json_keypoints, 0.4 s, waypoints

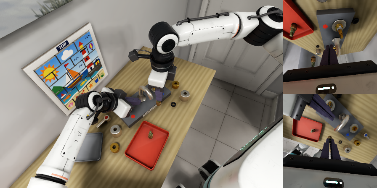R 441 62 171, 1 0 -100, 62 -79 1, 6. L 512 127 104, 16 -65 -74, 97 24 0, 2. Base. Camera 174 281 660, 52 -28 -81, -54 -84 -6
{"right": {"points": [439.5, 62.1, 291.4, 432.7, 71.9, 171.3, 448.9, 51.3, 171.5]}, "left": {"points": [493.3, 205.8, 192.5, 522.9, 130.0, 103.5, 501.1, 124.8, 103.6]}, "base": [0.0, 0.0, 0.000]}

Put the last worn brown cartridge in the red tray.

{"right": {"points": [357.1, 110.6, 233.2, 348.5, 115.5, 113.2, 365.3, 104.7, 113.2]}, "left": {"points": [492.6, 316.5, 215.4, 526.9, 268.6, 108.4, 482.8, 258.1, 108.6]}, "base": [0.2, 0.0, 0.000]}
